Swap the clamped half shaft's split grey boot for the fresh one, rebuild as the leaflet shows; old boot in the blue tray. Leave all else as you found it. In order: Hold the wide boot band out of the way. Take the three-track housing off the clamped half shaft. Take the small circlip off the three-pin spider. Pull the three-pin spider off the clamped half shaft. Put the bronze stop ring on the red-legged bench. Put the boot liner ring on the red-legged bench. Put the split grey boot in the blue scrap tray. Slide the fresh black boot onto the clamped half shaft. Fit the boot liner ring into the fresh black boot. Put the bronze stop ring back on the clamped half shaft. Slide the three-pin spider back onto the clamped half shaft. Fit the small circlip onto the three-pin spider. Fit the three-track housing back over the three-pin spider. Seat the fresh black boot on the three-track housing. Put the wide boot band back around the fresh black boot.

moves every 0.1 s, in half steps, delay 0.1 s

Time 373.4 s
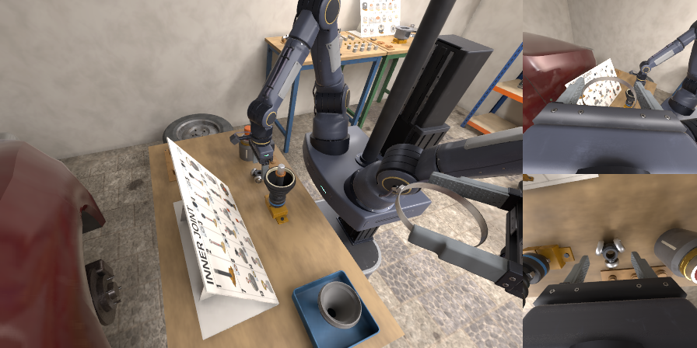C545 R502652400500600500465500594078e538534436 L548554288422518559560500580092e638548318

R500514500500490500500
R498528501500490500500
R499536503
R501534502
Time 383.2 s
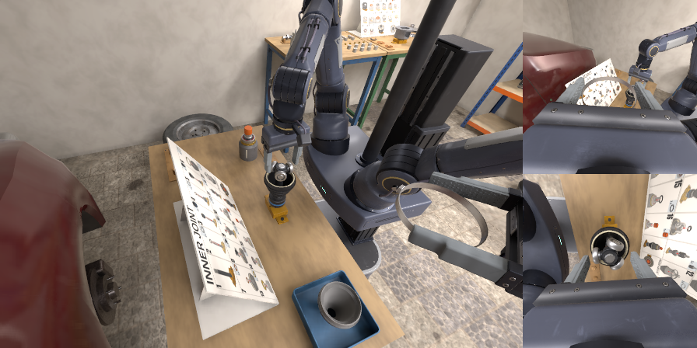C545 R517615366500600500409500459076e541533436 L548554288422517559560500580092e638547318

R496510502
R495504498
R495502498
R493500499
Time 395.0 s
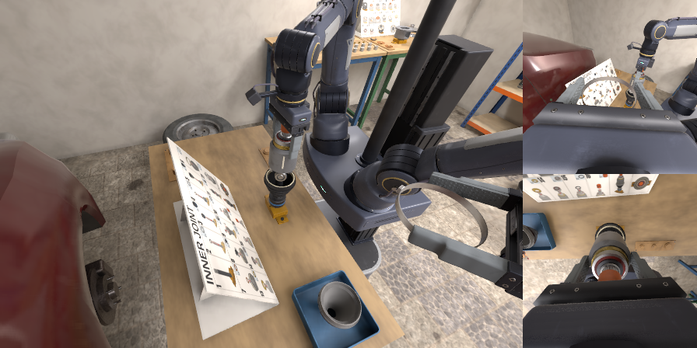C545 R517597365501600500458500591076e553530434 L548554288422518559560500580092e638548318

hold
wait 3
R503488505
hold
R502490504
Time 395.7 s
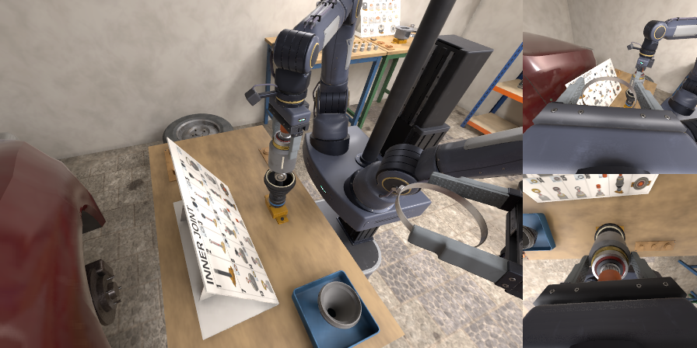C545 R516597365500600500459500591076e553530435 L548554288422518559560500580092e638548318

hold
hold
R502492504
R502496504500498500500
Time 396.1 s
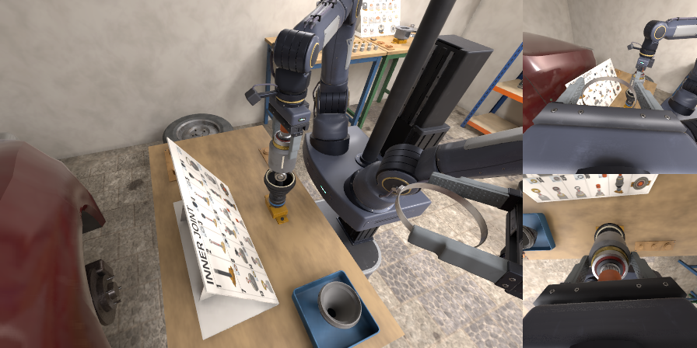C545 R516597366500600500459500591076e553530435 L548554288422518559560500580092e638548318

R502500504
R503502501
R503502501
R502502504
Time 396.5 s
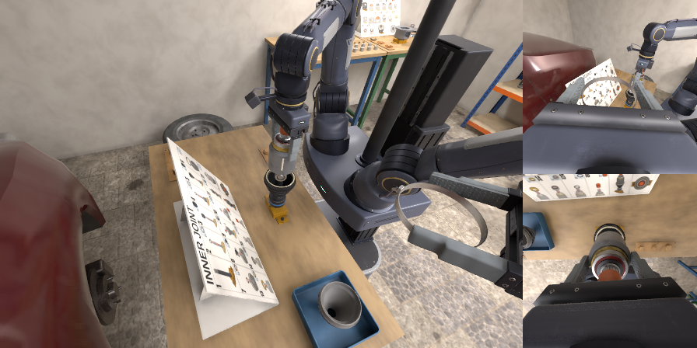C545 R516599365500600500458500591076e553530435 L548554288422518559560500580092e638548318

R502500504
R502500504
R503500501
R502502504
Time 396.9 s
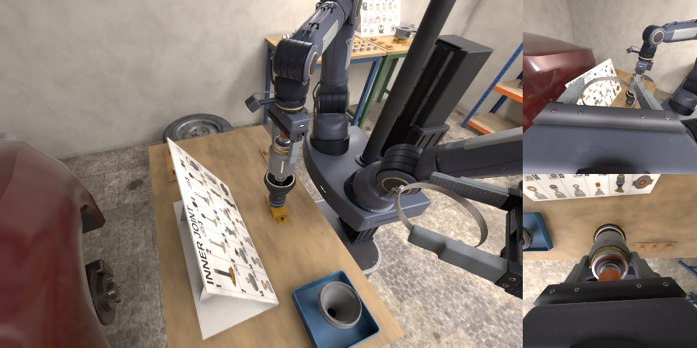C545 R517602366500600500458500591076e552530434 L548554288422518559560500580092e638548318

R502502504
R502502504
R501500502
R501500502
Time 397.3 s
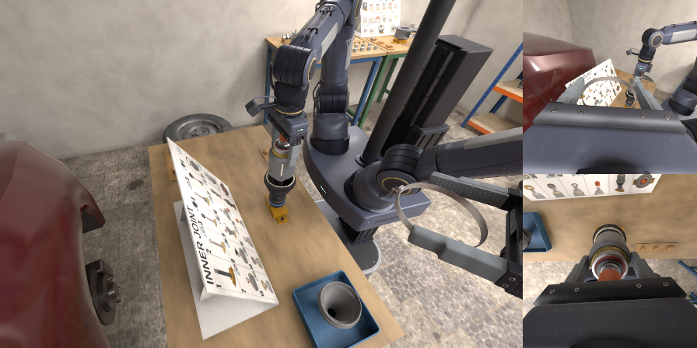C545 R517604366501600500458500591076e552530434 L548554288422518559560500580092e638548318

R502500504
R504502503
R502502504
R501500502
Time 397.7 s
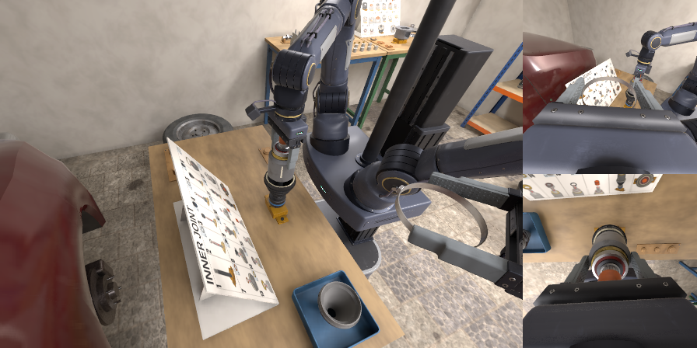C545 R517606366501600500458500591076e552530434 L548554288422518559560500580092e638548318

R501500502
R503500501
R502502504
R502502504
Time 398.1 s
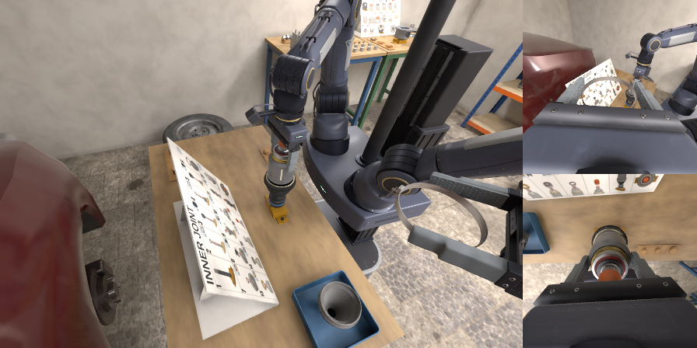C545 R517608365501600500458500591076e552531433 L548554288422518559560500580092e638548318

R502502504
R501500502
R501500502
R501500502
